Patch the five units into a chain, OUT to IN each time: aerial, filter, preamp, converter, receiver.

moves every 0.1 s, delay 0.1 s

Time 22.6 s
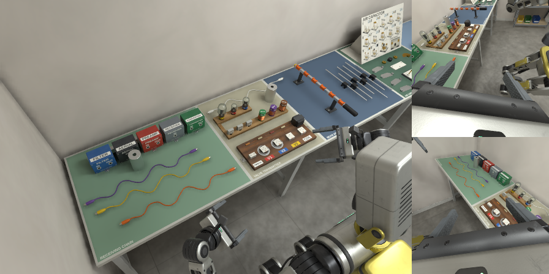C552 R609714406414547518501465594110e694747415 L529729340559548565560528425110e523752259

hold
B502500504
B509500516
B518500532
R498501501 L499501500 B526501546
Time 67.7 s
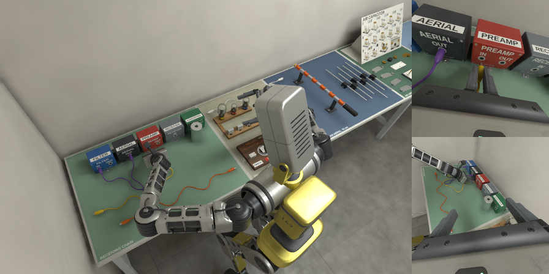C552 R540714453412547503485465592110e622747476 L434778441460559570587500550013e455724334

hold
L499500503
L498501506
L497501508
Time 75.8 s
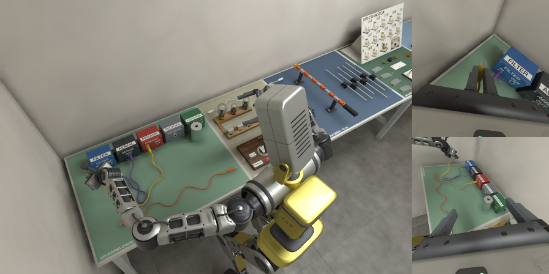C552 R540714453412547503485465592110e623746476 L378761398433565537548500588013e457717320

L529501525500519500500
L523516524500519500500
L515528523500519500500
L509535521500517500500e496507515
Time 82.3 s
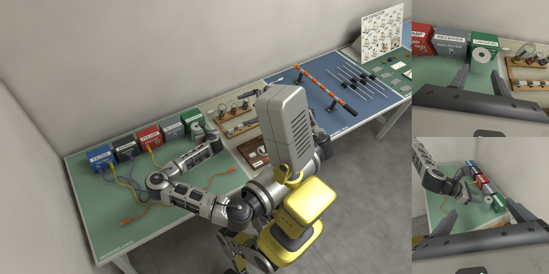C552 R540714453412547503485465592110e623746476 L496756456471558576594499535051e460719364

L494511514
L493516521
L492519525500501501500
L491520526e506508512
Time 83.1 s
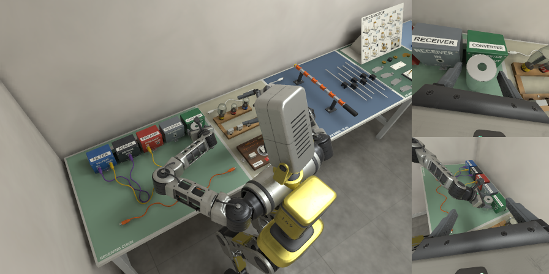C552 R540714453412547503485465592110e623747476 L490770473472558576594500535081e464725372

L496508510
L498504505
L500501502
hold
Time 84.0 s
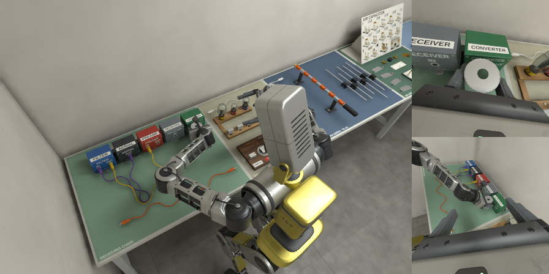C552 R540714453412547503485465592110e623746476 L489773477472557577594500535057e466728375

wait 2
L499499499
L494491496
L487482492
L477475486500501500500
L469473481500502500500e483478468
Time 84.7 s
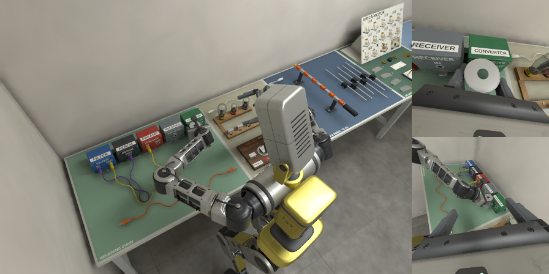C552 R540714453412547503485465592110e623746476 L486769475471557577594500535058e464725372

L462476477500503500500
L460481475500503500500
L458486474500503500500
L457490474500504500500
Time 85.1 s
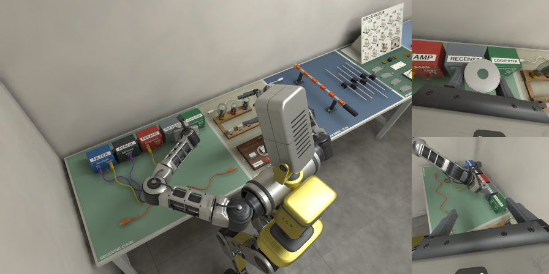C552 R540714453412547503485465592110e623747476 L471759465474557578595500531058e458718356

L456494473500504500500e495490461
L456496473500503500500e497491463
L457497473500503500500e499494466
Re499501501 L456498473500504500500e501494471
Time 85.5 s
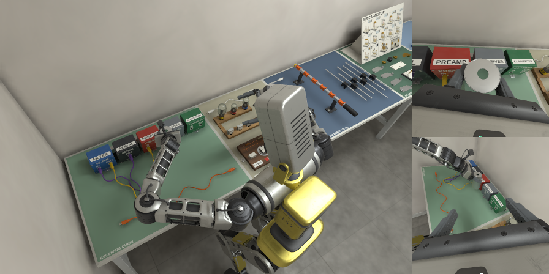C552 R540714453412547503485465592110e623746476 L452755454479557579597500526058e455714339

L456499473500504500500
L457501474500503500500
L462511477500503501500
L469523481499503501500
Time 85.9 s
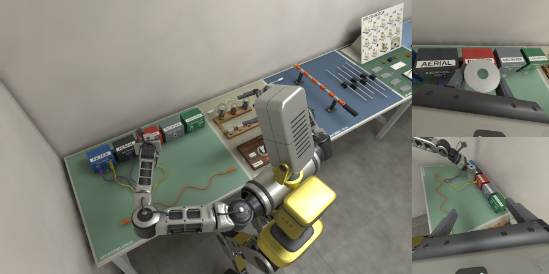C552 R540714453412547503485465592110e622747476 L433755442483557581598499521058e456713327

L481529488
L493530495500501500500
L498526499
L499520500
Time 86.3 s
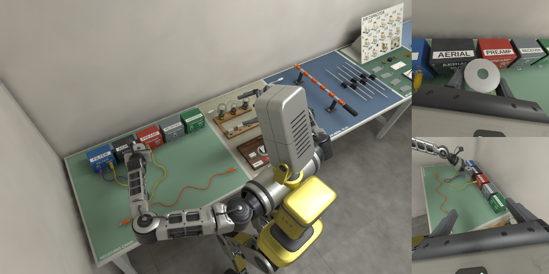C552 R540714453412547503485465592110e622747476 L424766436485557581598500518058e456719325

L500513500
L501508500
hold
hold
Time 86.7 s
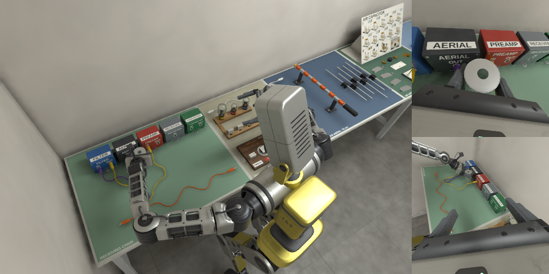C552 R540714453412547503485465592110e622747476 L424772436485557581598500518058e456721326

L500502500500500500525
hold
hold
hold
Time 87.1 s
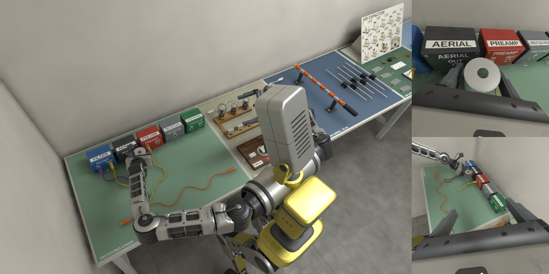C552 R540714453412547503485465592110e622747476 L424773436485557581598500518083e456722327

hold
hold
L500499498
L503495488
L506491475500501500500
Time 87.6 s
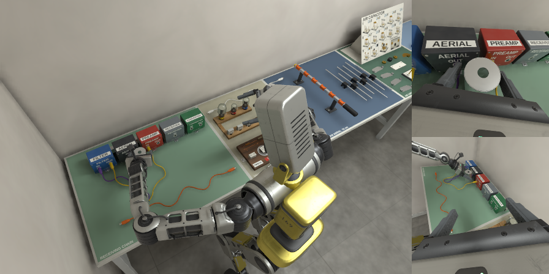C552 R540714453412547503485465592110e622747476 L424773435485557581598500518083e456722326

L512487463500503500500
L518485457499505500500
L527485459499508500500
L536488464500511500500
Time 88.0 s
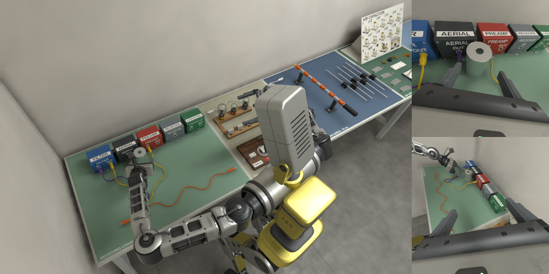C552 R540714453412547503485465592110e622747476 L431767419489557581599500513083e460720311

L545492475500514499500
L552497485499517499500
L556500495499519500500
L556502500499519500500
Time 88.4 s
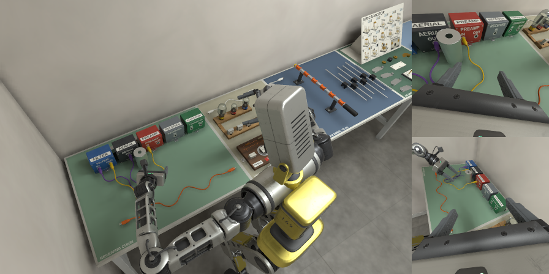C552 R540714453412547503485465592110e622747476 L450764410507558581600500492083e466719298

L556503503499519500500
L556504504500519500500
L555504505500519500500
L554504506499519499500e490499518
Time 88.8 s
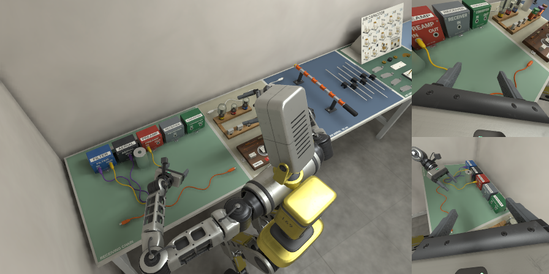C552 R540714453412547503485465592110e622747476 L475766411529558576593501464083e466720298

L554504507499519500500e488499522
L554505507500518500500e488502526
L554506507500518500500e488504532
L553506507499519500500e487502536
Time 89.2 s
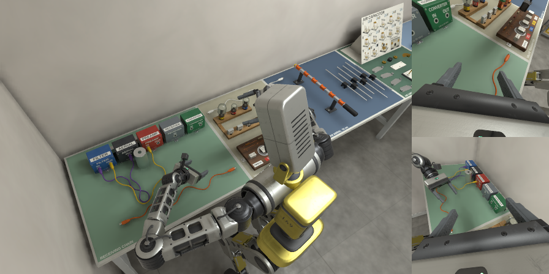C552 R540714453412547503485465592110e623747476 L498768414548559565580500440083e461720307

L553508507499519500500
L552509507500518500500
L546510506500516500500
L537511505500513500500
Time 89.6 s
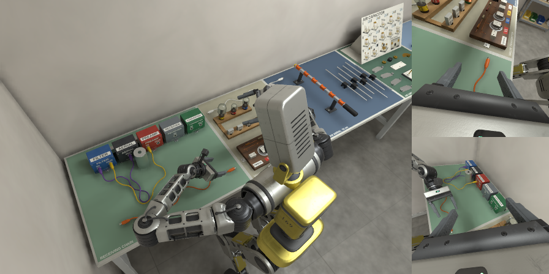C552 R540714453412547503485465592110e623746476 L521771418564560548560500420083e456722325

L526512504500509500500
L516511504500506500500
L508506502
L503501501500501500500
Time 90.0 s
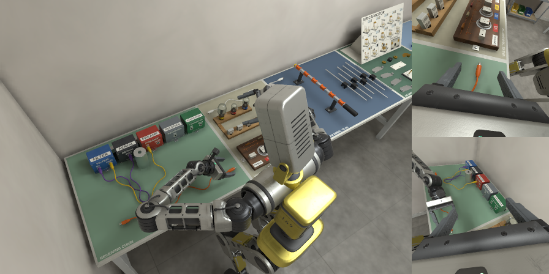C552 R540714453412547503485465592110e623746476 L531776420570560540550500413083e456725338

L500500500
hold
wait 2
L504505503500500500460
L507511505500500500460
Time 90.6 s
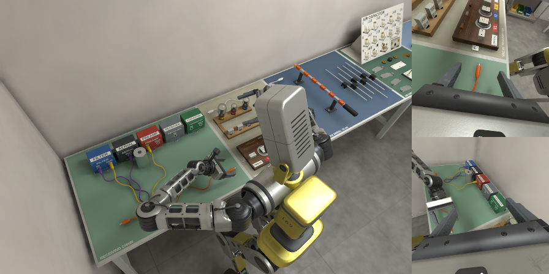C552 R540714453412547503485465592110e623747476 L531776420570560540550500413083e456726339

L509515506500500501469
L507517505
L505516504500500500500
L503514502e501503507
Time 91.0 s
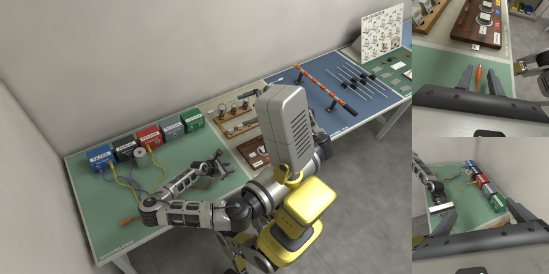C552 R540714453412547503485465592110e623747476 L534782422569560540549500413034e456728344

L501510500e501502504
L500506500
hold
hold
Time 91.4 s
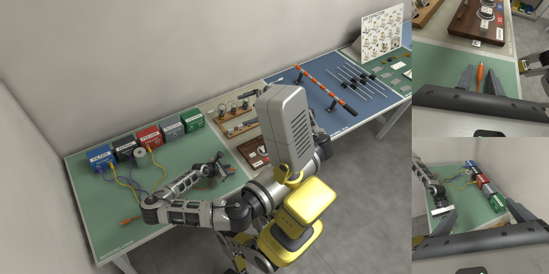C552 R540714453412547503485465592110e623747476 L535786422569560539549500413034e457730346

L500501500500500500466
hold
hold
L499501501
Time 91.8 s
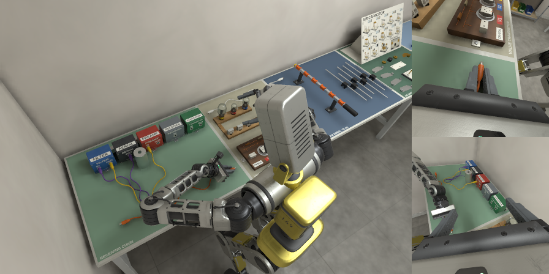C552 R540714452412547503485465592110e623747476 L535786422570560540549500413013e457730346

hold
hold
L499499501
L497490504500496500500
L495479507500491500500
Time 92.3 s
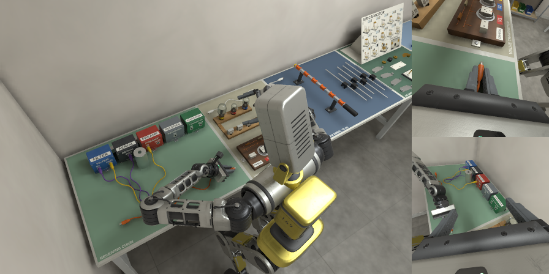C552 R540714453412547503485465592110e623747476 L535786422570560539549500413013e457730345

L490473513500486500500
L485473519500483500500
L482476522500482500500
L481479523500482500500
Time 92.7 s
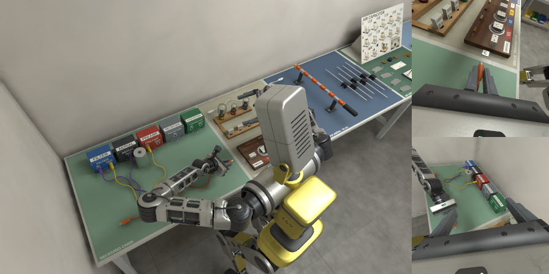C552 R540714453412547503485465592110e623747476 L531776428561560552565500424013e456721345

L480482524500482500500
L479484524500481500500
L478486525500481500500
L477486525500482499500e501504506
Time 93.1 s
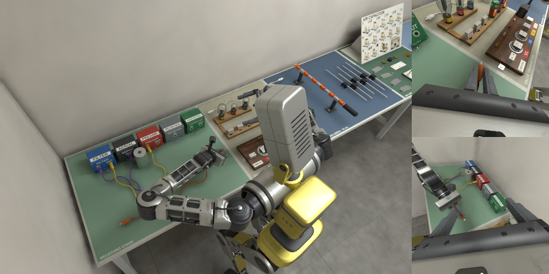C552 R540714453412547503485465592110e623747476 L522768438544560566583501444013e456718345

L477487525500482499500e502501510
L478488525500481500500
L478491524500481500500
L478494523500482500500
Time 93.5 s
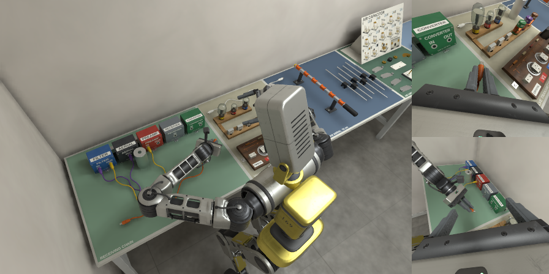C552 R540714453412547503485465592110e623746476 L512762449525560576595500468013e456720349

L478496523500482500500
L479499522500482500500e506506520
L480502521500482500500e506504520
L481506520500482500500
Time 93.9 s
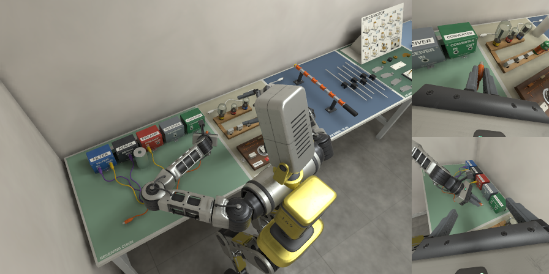C552 R540714453412547503485465592110e623746476 L503761459504560580600500495013e458723357

L482510519500482500500
L483514518500482501500
L484519517500482501500
L485523515500482500500
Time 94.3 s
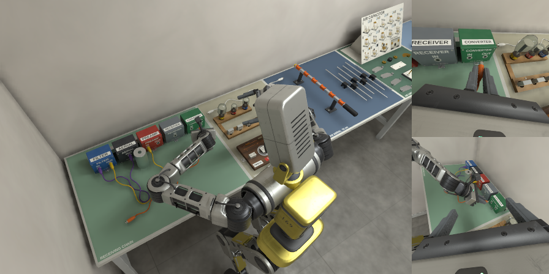C552 R540714453412547503485465592110e623746476 L495765467482561578598500522013e462727366

L487525512500484500500
L490524510500487500500e512513516
L493520507500490500500e510508513
L496515505500493500500
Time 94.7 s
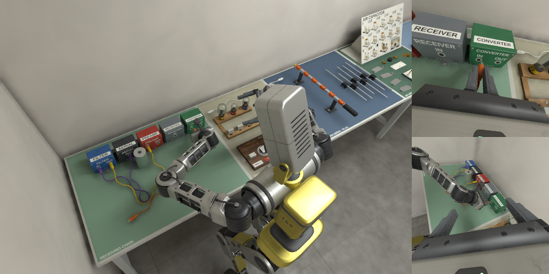C552 R540714453412547503485465592110e623746476 L489775473464561571590500545013e467734375

L498509502
L499504500500499500500
hold
hold
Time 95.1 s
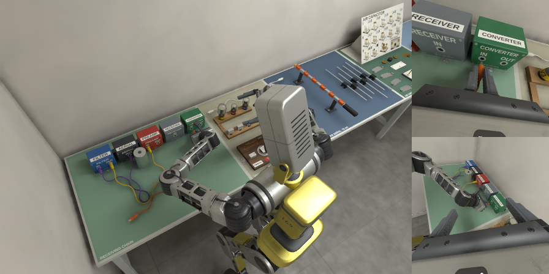C552 R540714453412547503485465592110e623746476 L488779474460560569586500550013e470736377

L499499503
L497499506
L496499507
L496499507
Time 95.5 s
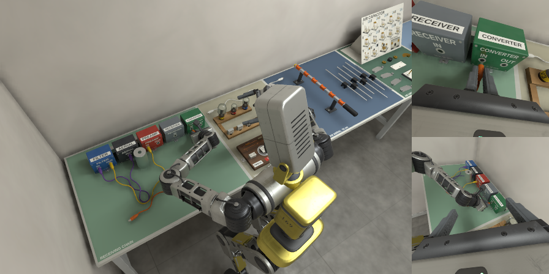C552 R540714453412547503485465592110e623747476 L487779475460561569586500550013e470736378

L496500507501500500500
L495500507
L495500508
L494501510
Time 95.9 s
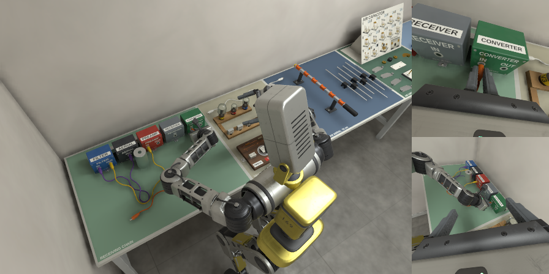C552 R540714452412547503485465592110e623746476 L486779477460560569586500550013e470736378

L494501510501500501500
hold
hold
L497501504
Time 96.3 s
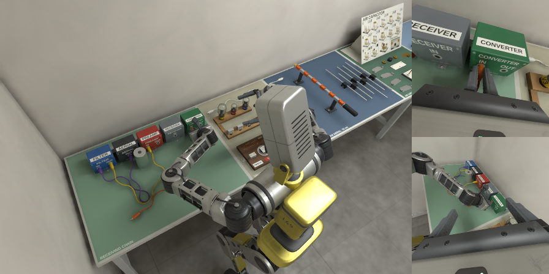C552 R540714452412547503485464592110e623747476 L485779478460561569586500551013e471736379

L498501502
L499501500
L500501499
L500501498
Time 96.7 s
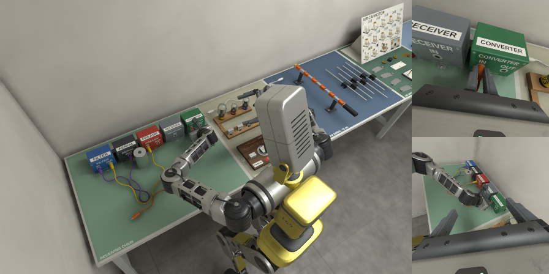C552 R540714453412547503485465592110e623747476 L485779478460560569586500550013e471736379

hold
hold
L500500500
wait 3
L500500499500500500522
hold
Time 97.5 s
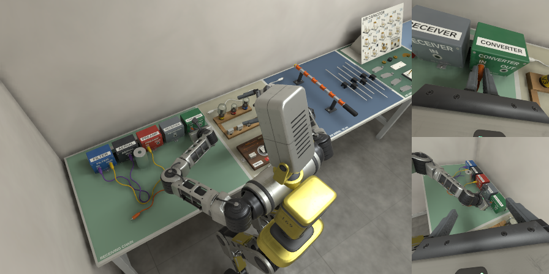C552 R540714453412547503485465592110e623747476 L485779478460560569586500550013e471736379

hold
hold
L501496497500499500500
L502486488500498500500
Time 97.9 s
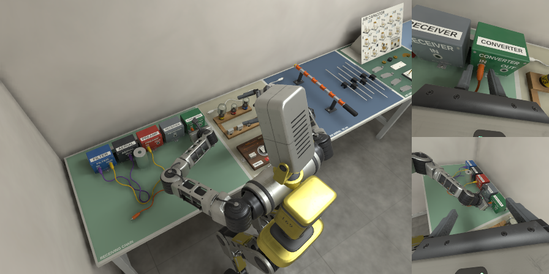C552 R540714453412547503485465592110e623747476 L485779478460560569586500550035e471736378

L500476479500495500500
L493469470500491500500
L484467464499488500500
L475467462500486500500
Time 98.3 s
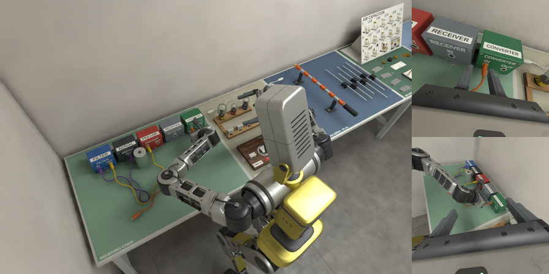C552 R540714453412547503485465592110e623747476 L485770469454560566582500557035e467733375

L469471462500484500500e486483479
L465475462500483500500
L463478462499482500500
L462482460499481500500
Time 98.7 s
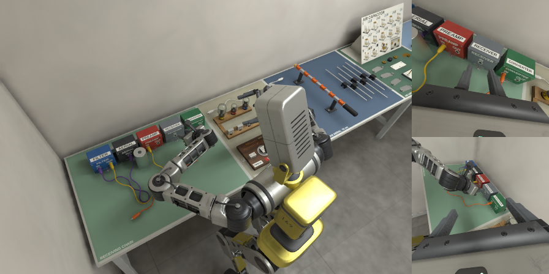C552 R540714453412547503485465592110e622747476 L472757453441559555568500573035e461726365

L464487457500481500500
L467493454500481501500e491484473
L470497452500481501500e492477472
L473501450500481500500e494480472
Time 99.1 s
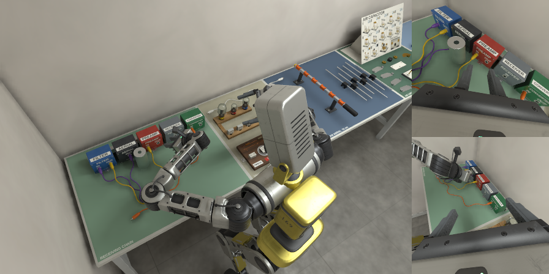C552 R540714453412547503485465592110e622747476 L457751434428559536545500589035e457722354

Re502500500 L475506449500481500500e496486471
L478511448499481500500e497488471
L481513448499481500500e498494471
L483515448500482500500e500502472
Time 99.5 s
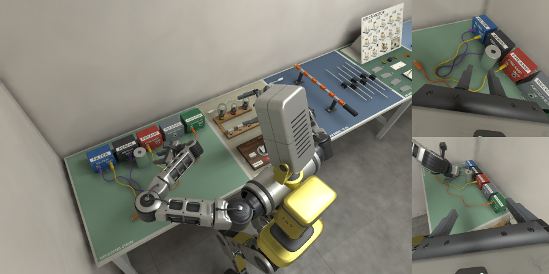C552 R540714453412547503485465592110e623746476 L447754412421559515518500598035e455715341

L484518448500482500500
L485520448500482500500
L486521448499483500500
L486521449499483500500
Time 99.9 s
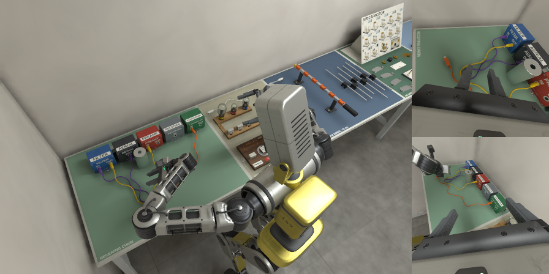C552 R540714453412547503485465592110e623746476 L440761389420559493491500600035e456717328

L486522453500484500500
L487521460500486500500
L489519469500489500500
L491516479500492500500
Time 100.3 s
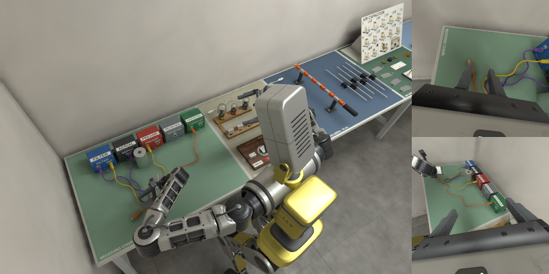C552 R540714453412547503485465592110e623746476 L434770369423559474469500595035e458721315

L493512488500495500500
L497506495
L499502499499499500500
hold
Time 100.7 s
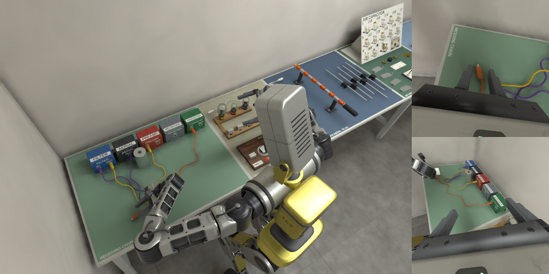C552 R540714453412547503485465592110e623746476 L431776363426559468461500592035e460722312

L500500501500500500500
L499501500
L494506498
L491512496
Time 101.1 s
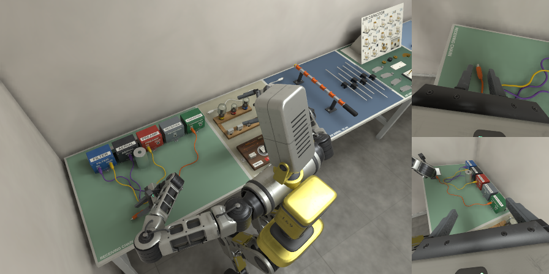C552 R540714453412547503485465592110e623746476 L431776363426559468460500592035e459722313

L490517496500499500500
L492518497
L495515499
L498512499
